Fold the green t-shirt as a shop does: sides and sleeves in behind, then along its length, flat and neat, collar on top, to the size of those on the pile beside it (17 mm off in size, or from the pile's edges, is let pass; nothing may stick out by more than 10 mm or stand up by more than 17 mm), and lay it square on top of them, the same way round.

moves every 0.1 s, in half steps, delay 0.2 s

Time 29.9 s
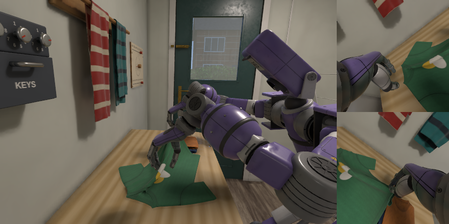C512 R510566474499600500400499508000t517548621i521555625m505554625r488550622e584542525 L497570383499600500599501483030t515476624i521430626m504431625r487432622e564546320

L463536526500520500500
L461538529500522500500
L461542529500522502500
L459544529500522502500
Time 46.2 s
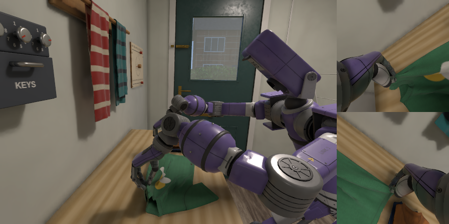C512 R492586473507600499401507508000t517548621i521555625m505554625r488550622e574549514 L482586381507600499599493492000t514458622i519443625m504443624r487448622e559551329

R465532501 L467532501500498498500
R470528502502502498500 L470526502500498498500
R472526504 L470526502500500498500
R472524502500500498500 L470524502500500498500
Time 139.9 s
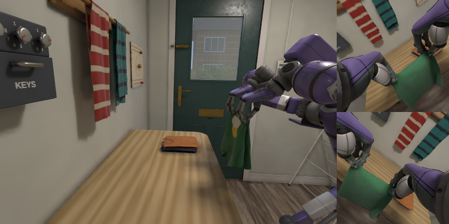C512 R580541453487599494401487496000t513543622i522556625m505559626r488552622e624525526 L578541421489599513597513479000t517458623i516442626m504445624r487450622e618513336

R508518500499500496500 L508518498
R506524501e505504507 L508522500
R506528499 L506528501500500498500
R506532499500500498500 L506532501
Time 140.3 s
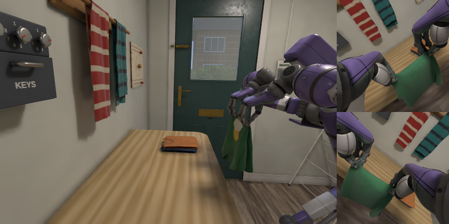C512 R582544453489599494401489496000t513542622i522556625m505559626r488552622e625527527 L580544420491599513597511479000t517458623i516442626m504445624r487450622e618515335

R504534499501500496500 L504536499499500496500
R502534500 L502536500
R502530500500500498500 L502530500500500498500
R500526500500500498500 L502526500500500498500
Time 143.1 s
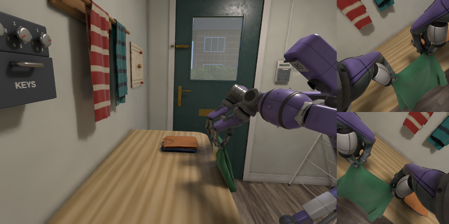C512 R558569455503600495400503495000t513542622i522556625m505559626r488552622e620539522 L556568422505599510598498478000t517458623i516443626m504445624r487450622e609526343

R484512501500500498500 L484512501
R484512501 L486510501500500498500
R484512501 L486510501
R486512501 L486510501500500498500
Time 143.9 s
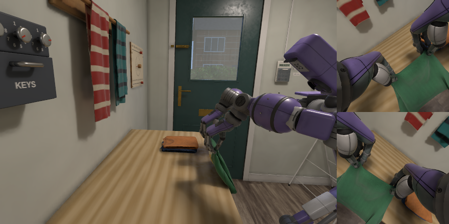C512 R552573455506600494400505495000t513542622i522556625m505559626r488552622e618541519 L550574423507599509597495478000t517458623i516443626m504445624r487450622e607529346

R490508502 L490508500
R490508502502500498500 L490508502
R490508500 L492508502
R492508500 L492508500
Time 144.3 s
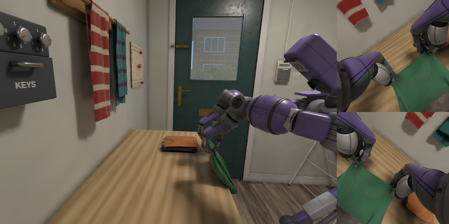C512 R550575455506600495400506495000t513542622i522556625m505559626r488552622e617542518 L547575423508599509597494478000t517458623i516443626m504445624r487450622e606530348

R494506499 L492508500
R494504501 L494506501500500498500
R496504501 L496504501
R498502500
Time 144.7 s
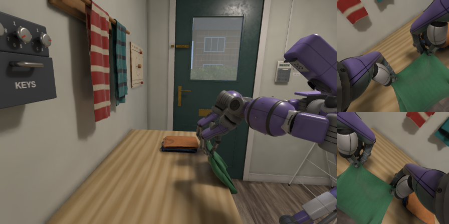C512 R548577455507600495400507495000t513542622i522556625m505559626r488552622e616542517 L546577423508599509597494478000t517458623i516443626m504445624r487450622e606531348

hold
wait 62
R498502500
R498504500500500498500 L498502500
R494508501 L494508499
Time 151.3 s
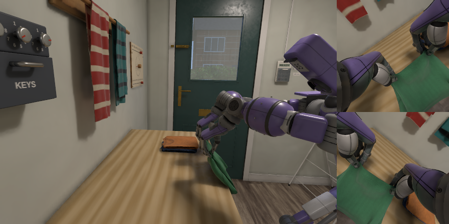C512 R548577455507600495400507495000t513542622i522556625m505559626r488552622e616543516 L545577423509599509597493478000t517458623i516442626m504445624r487450622e605532349

R492510500 L490512500500500498500
R488514500500500498500 L488516500
R486518501 L486518503500500498500
R484522501500500498500 L484520501500500498500
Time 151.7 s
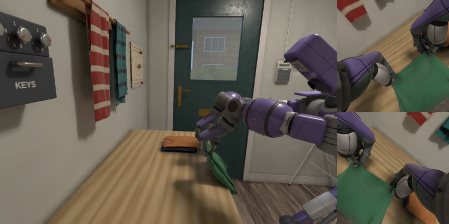C512 R547579455508600495400508495000t513542622i522556625m505559626r488552622e616543516 L544579423510599509597492478000t517458623i516442626m504445624r487450622e605532350

R482524501502500498500 L482522501500500498500
R480524502501500496500 L480524502499500496500
R480524502 L480526502
R478526500499500496500 L478526502499500496500e494504520
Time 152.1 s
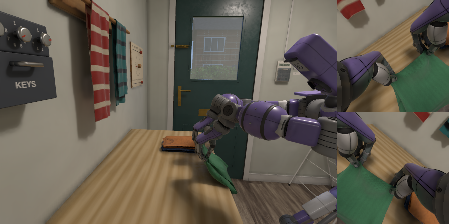C512 R543583456510599495401509495000t513542622i522556625m505559626r488552622e615545513 L541583423511599509597491478000t517458623i516442626m504445624r487450622e604535352

R478526502 L478526502e494506520
R478526502501500496500 L478524502497500496500
R478526502501502496500 L480526500
R480522500499500496500 L480522502499500496500
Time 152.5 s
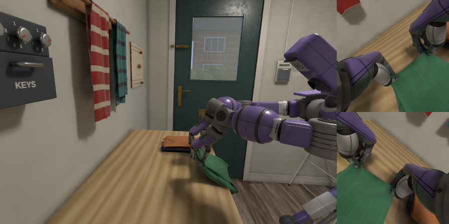C512 R539588456512599495401512495000t513542622i522556625m505559626r488552622e613547510 L537588424514599508597488478000t517458623i516443626m504445624r487450622e602536356

R482522501500500498500 L480522502
R482520501500500498500 L482520501499500496500
R484518501501500496500 L484518501
R486514501 L486514501500500498500
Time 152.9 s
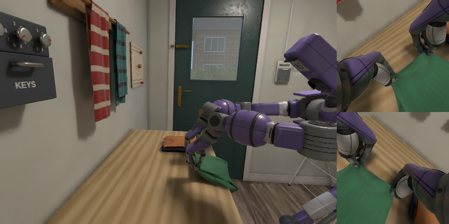C512 R535593456516599495401515496000t513542622i522556625m505559626r488552622e611549505 L532593424517598507596485478000t517458623i516443626m504445624r487450622e601539361

R488512500500500498500 L488514500500500498500
R490510502500500498500 L490512500
R492508500 L492508500500500498500
R494506499 L494504501
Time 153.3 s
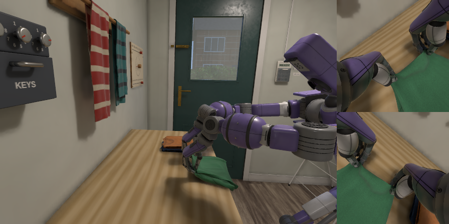C512 R532597457518598495402518495000t513542622i522556625m505559626r488552622e610549501 L529597424519598507596483478000t517458623i516443626m504445624r487450622e600541365

hold
L498502500
R500500500
hold
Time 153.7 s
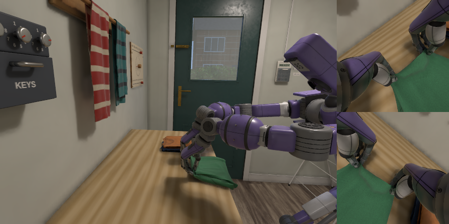C512 R530598457519598495402519495000t513542622i522556625m505559626r488552622e610550500 L528598424520598506596481478000t517458623i516443626m504445624r487450622e600542367

hold
R498500500
L498500500
R494500499 L494500499
R492502502500500502500 L490502502500500502500
R488502500 L488502502
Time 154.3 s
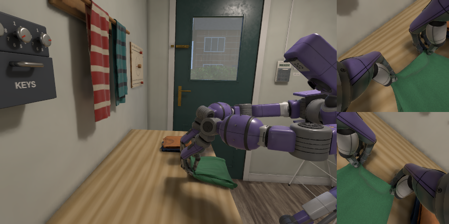C512 R530598457519598495402518495000t513542622i522556625m505559626r488552622e610550499 L528598424520598506596482478000t517458623i516443626m504445624r487450622e600542368

R486504501501500504500 L488502500501500504500
R484502501499500506500 L486504501501500506500
R484504503499500506500 L482504500501498506500
R482504501499500506500 L480504502501500506500
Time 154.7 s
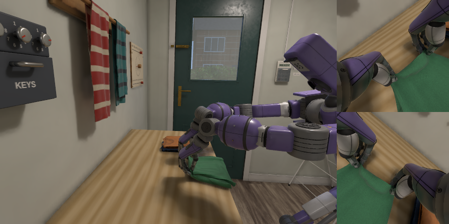C512 R527599457516599495401516495000t513542622i522556625m505559626r488552622e609550498 L525599424518598507596484478000t517458623i516443626m504445624r487450622e599543369

R480506502501500506500 L480504502501500506500
R480504500501500506500 L482506501501500506500
R480504502499500506500 L480504502501500506500
R480504502499500506500 L480504502501500506500
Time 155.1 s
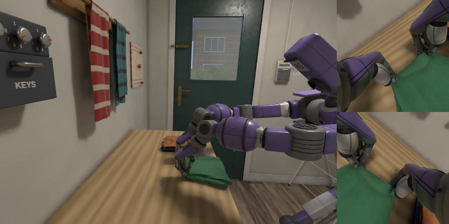C512 R523600457512599495401512495000t513542622i522556625m505559626r488552622e609550496 L521599425514599508597488478000t517458623i516443626m504445624r487450622e599544372

R482504501501500506500 L482504501501500506500
R484504501 L484504501501500506500
R486504501499502504500 L485504499
R488502500499500504500 L488502500501500504500
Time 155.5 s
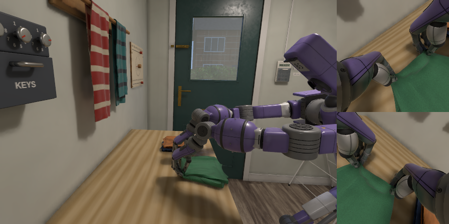C512 R519600458508600495400508495000t513542622i522556625m505559626r488552622e608551493 L517600425510599509597492478000t517458623i516442626m504445624r487450622e599545375

R490502502501500504500 L490502502
R494502501 L492502502500500502500
R496500499t505523489 Lt501475488
Rt504516493i498488495m500492497r500502500 Lt500482492i504516493m500504498r500498500
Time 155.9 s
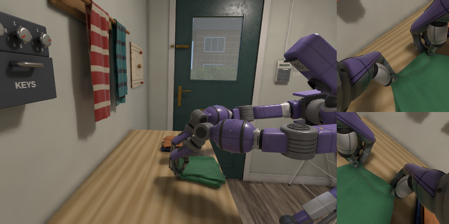C512 R517601458506600495400506496000t513542622i522556625m505559626r488552622e608551491 L514601425508599509597494478000t517458623i516442626m504445624r487450622e599546377

Rt503503499i498496498m499497498r500505500 Lt499497498i504507497m500499500r500494500
Rt502493502i499502500m499500500r500507500 Lt497507501i503499499m500496501r500493500
Rt502492502i499503500r500506500 Lt496508501i501498499m500496500r500492500
Rt502493502m500501500 Lt496507502i501497500m500497501r500495500
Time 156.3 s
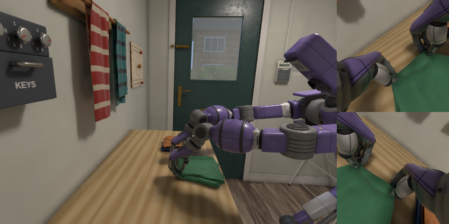C512 R516601458506600495400506496002t513541623i521557625m504559625r488555622e607551490 L514601425508599509597494478001t518459623i520443626m504444625r487446622e599546378

Rt501495501i500503500m500502500r500503500 L498500500t499505500i501497500m500497500r500496500
R496500501t500496500i500503500m500503500r500503500 L496500499t500504500i500497500m500497500r500496500
R494498501t500498500i500502500m500502500 L494498501t501502500i500498500m500498500r500498500
R494496499t500497500i500504500m500504500r500504500 L494496501t500504500i500496500m500496500r500496500
